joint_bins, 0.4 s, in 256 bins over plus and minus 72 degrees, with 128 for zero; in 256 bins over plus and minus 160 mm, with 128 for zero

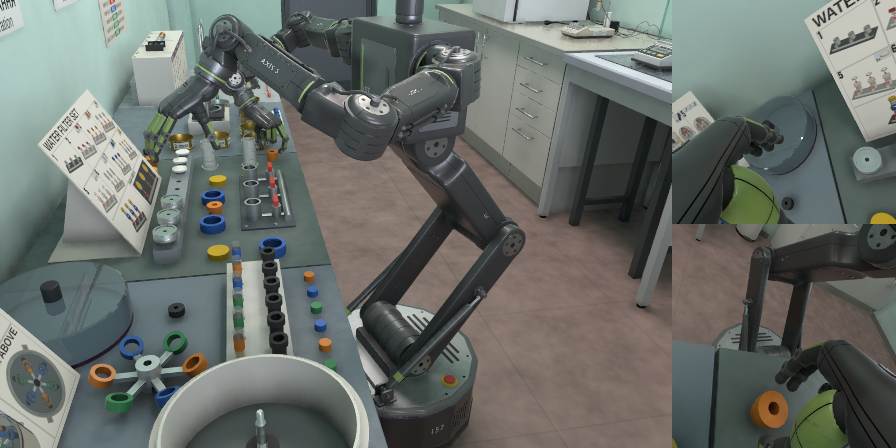R joints 74 90 -99 107 117 -85 -124, 232 -401 822, -2 2 -100, -70 72 3, 52, tips 15 13 124, 24 80 125, 7 81 125, -10 41 66, -21 39 59. L joints 84 30 -63 93 54 -93 53, 578 119 1045, 0 0 -100, -100 0 0, 96, tips 15 12 123, 21 -106 124, 4 -106 125, -13 -107 122, -28 -104 102. Torso joints 388. Base. Camera 749 1128 1409, -38 -79 -47, -90 43 1

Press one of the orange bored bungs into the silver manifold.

126 127 127 127 127 131 127 138 128 128 128 128 128 128 128 128 128 128 128 128 128 128 128 128 128 128 128 128 128 128 255 128 128 128 128 128 128 128 128 128 128 128 128 128 128 128 128 128 128 128
